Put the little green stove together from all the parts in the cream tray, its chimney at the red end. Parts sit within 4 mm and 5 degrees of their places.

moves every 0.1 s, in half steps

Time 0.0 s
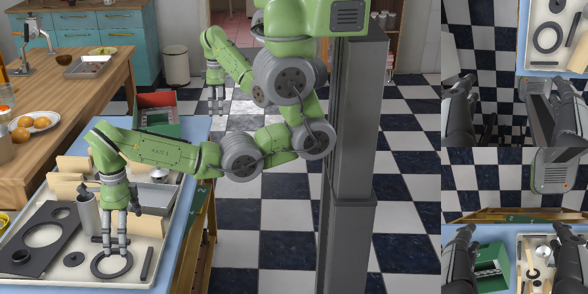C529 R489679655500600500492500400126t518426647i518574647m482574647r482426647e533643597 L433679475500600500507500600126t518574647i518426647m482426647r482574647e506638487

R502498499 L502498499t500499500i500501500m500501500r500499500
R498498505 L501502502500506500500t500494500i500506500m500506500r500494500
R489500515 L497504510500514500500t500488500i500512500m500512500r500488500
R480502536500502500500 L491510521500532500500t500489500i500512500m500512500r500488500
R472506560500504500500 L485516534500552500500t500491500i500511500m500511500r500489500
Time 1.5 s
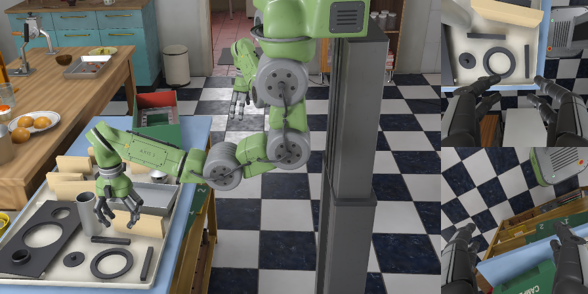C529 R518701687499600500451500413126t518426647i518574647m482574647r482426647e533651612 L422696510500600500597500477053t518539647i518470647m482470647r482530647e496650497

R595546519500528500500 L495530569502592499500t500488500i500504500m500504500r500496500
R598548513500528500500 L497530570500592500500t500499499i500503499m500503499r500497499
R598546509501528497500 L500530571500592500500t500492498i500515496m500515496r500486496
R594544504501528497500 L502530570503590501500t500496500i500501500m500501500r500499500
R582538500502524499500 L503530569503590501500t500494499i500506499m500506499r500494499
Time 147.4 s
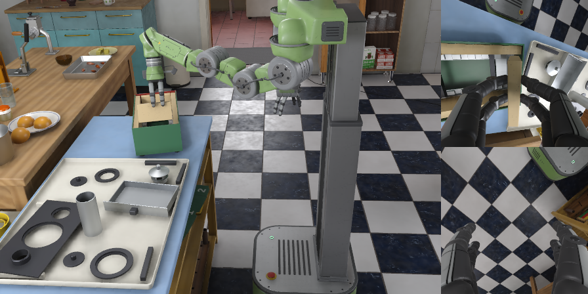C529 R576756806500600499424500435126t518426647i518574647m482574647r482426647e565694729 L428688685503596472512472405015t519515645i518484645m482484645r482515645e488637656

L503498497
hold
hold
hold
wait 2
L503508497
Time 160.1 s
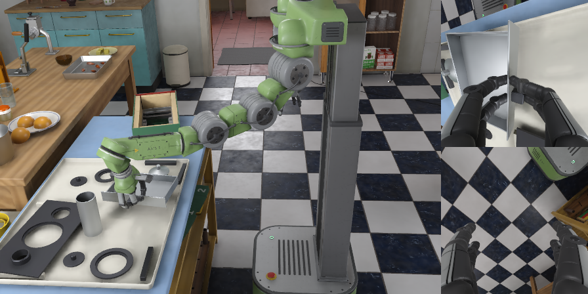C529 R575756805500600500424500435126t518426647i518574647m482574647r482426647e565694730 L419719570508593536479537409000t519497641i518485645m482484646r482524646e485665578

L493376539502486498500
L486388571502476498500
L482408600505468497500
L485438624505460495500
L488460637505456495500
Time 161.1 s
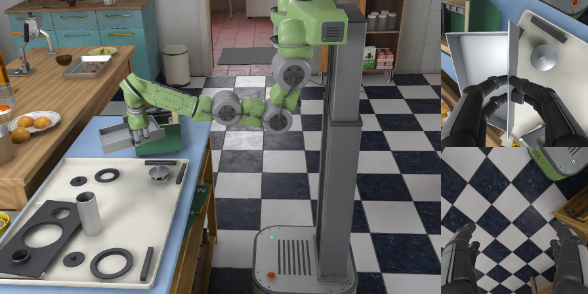C529 R576756805500600500424500435126t518426647i518574647m482574647r482426647e565694729 L418695629486592537543539418000t519497641i518485645m482485646r482524646e498660606

Re500496500 L548490634508452500500e564536555
L560488628508454500500
L569490622506454499500
L579490616506452499500
L586490609508452500500
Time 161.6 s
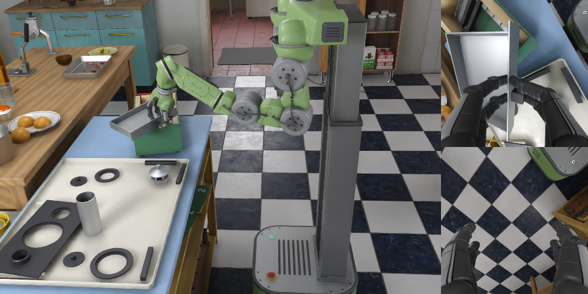C529 R576756806500600500424500435126t518426647i518574647m482574647r482426647e565694729 L434693661472591531573541445000t519498641i518485645m482485646r482524646e516667619

L594490601508452500500
L600490592506454501500
L608490584506454501500
L612492576508452502500
L615492565508452502500
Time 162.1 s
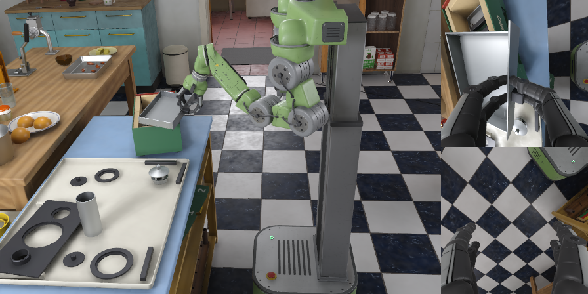C529 R576756806500600499424500435126t518426647i518574647m482574647r482426647e565694729 L460691684460589521588544482000t519498641i518485645m482485646r482524646e533674625

L617492555506454501500
L613494544504456501500
L601498533504460501500
L579502522502468502500
L555506512502478502500
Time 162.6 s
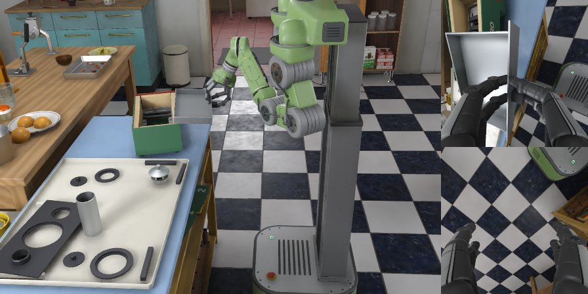C529 R576756806500600499424500435126t518426647i518574647m482574647r482426647e565694729 L484691693454588510589545512000t519498641i518485645m482485646r482524646e542675628

L530506505500488500500
L513504499
Lt500489493i500531482
L502498498500500502500
Le494536519
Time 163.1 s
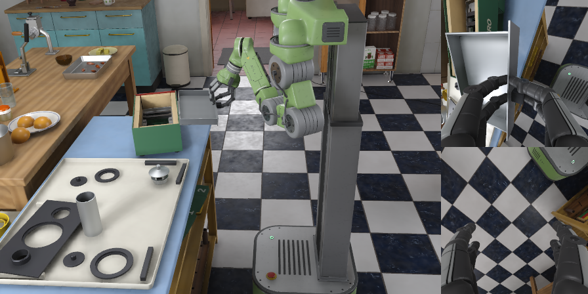C529 R576756805500600500424500435126t518426647i518574647m482574647r482426647e565694729 L488692694454588507588544517000t519498641i518485645m482485646r482524646e543675628

hold
L501498496
hold
B500497500
B500488500
B500475500
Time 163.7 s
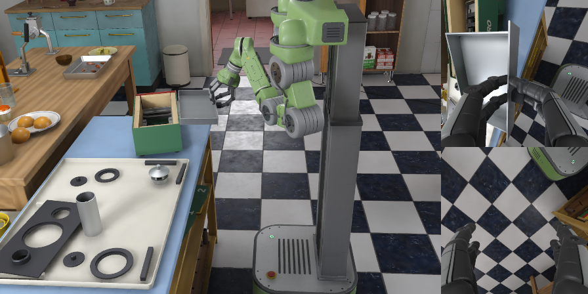C529 R576755807500600500424500435126t518426647i518574647m482574647r482426647e565694731 L488692695454588508588544518000t519498641i518485645m482485646r482524646e543676630

B500462501
B500452501
B500447501
L503498505499500504500 B500447500
L501496496 B500452500
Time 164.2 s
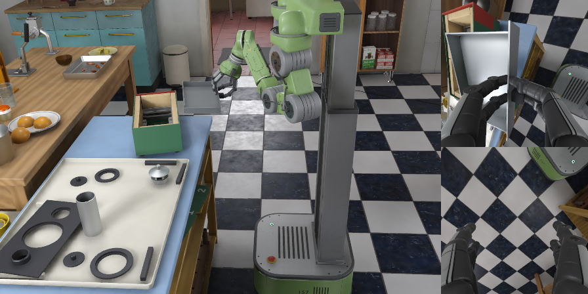C529 R578757834500600499424499435126t518426647i518574647m482574647r482426647e567694755 L491692722453588507588545517000t519498641i518485645m482485646r482524646e546676653

B500459500
B500470501
B500483501
hold
hold
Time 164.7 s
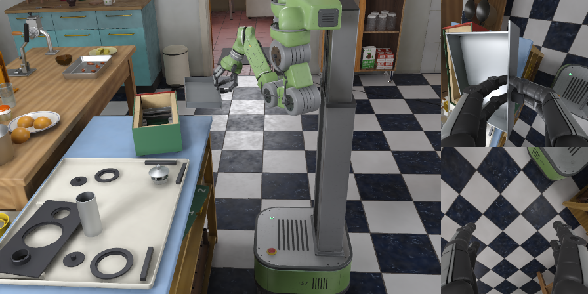C529 R579757845500600499424499435126t518426647i518574647m482574647r482426647e568694767 L492692733453588507588545518000t519498641i518485645m482485646r482524646e547676666

hold
hold
hold
hold
hold
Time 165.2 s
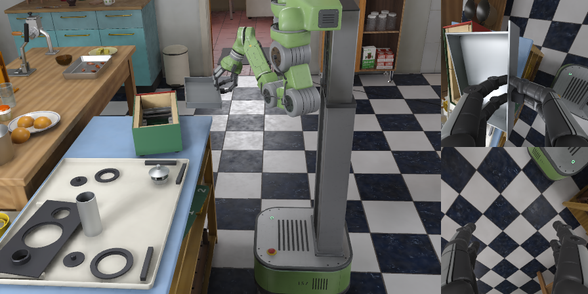C529 R579756844500600499424500435126t518426647i518574647m482574647r482426647e568694768 L492692732453588507588545518000t519498641i518485645m482485646r482524646e547676666

hold
hold
hold
L502506498498500500500
L502518498495500497500t500490494m500535478e497506505
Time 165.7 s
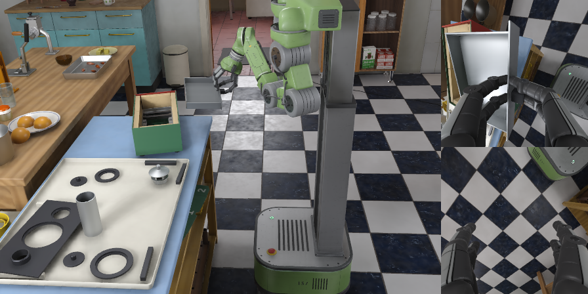C529 R579756844500600500424500435126t518426647i518574647m482574647r482426647e568694768 L492693732454589507588544517000t519498641i518485645m482485646r482524646e547676666

Re500500500 L502538498489500493500e493518515
L501558496486500491500
L501584496484500490500
L501602496486500491500
L503604497491500496500
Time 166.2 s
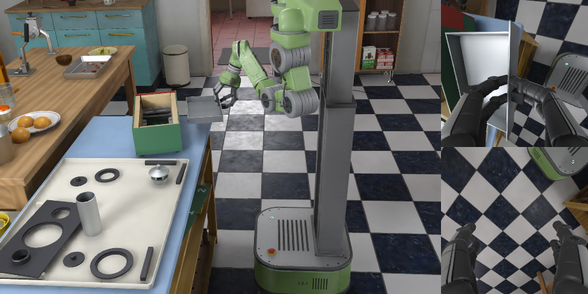C529 R579756844500600499424500435126t518426647i518574647m482574647r482426647e568694768 L492714731463593496592537513000t519498642i518486645m482485646r482524646e546681668

L503594497
L502572498500502502500
L502548498
L500524498
L502510498
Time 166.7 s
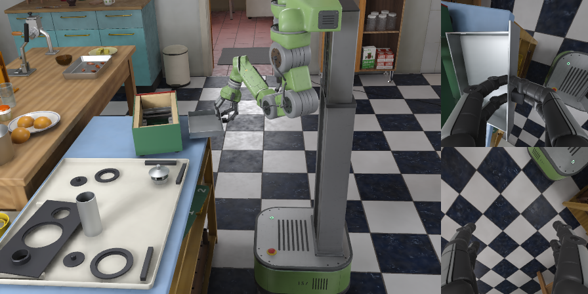C529 R579756844500600500424500435126t518426647i518574647m482574647r482426647e568694768 L492728731463593495592537512000t519498642i518486645m482485646r482524646e547688666

hold
hold
hold
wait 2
L501498496
hold
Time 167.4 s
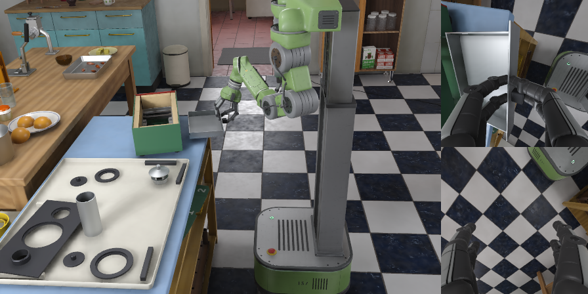C529 R579756844500600499424500435126t518426647i518574647m482574647r482426647e568694768 L492729731463593495592537512000t519498642i518486645m482485646r482524646e547688666

hold
L500496498
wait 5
Re500492502 L497498497498496500500e497486505
L490500498498492500500e491484512
L478498499498494500500e489490514
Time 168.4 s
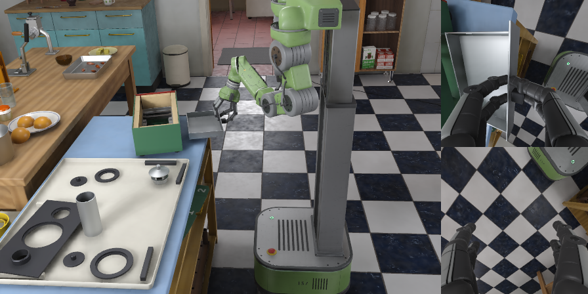C529 R579756844500600500424500435126t518426647i518574647m482574647r482426647e568692768 L490729731464593493592536515000t519498642i518486645m482485646r482524646e546686667

L470500495e487500511
L464496494e486500509
L467496492e488500508
Re500500502 L469496493e486502509
L472496496
